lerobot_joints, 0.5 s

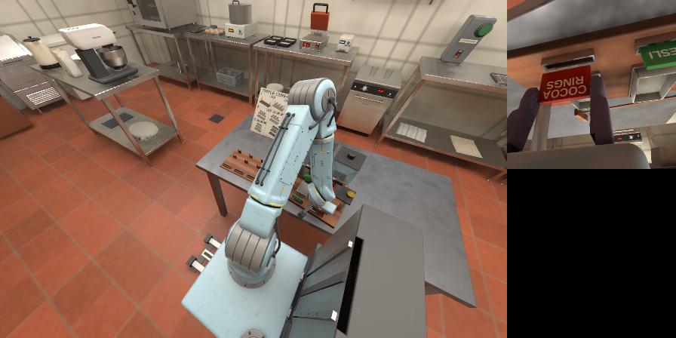R joints 84 47 -32 141 -41 -38 52, -62 -354 72, -4 -29 -96, 99 -12 0, 55. Torso joints 534. Base. Camera -20 118 778, 34 -55 -76, -85 -52 0
{"j1.pos": 84.4, "j2.pos": 47.3, "j3.pos": -31.8, "j4.pos": 141.2, "j5.pos": -40.8, "j6.pos": -37.8, "j7.pos": 52.3, "grip.pos": 76, "t1.pos": 533.7, "forward.pos": 0.0, "left.pos": 0.0, "turn_left.pos": 0.0}

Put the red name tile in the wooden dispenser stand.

{"j1.pos": 83.9, "j2.pos": 49.1, "j3.pos": -31.6, "j4.pos": 141.2, "j5.pos": -38.2, "j6.pos": -39.3, "j7.pos": 51.6, "grip.pos": 63, "t1.pos": 533.7, "forward.pos": -0.1, "left.pos": 0.0, "turn_left.pos": 0.0}
